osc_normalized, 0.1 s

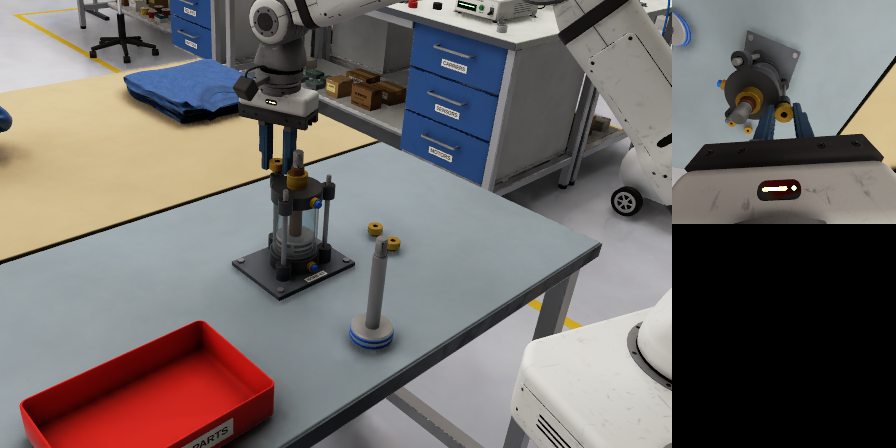R 566 378 166, 0 0 -100, 73 68 0, 25. Camera -327 716 611, 77 -39 -50, -41 -91 7

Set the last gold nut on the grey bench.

[0.000, 0.000, 0.000, -0.003, 0.003, 0.358, 1.00]
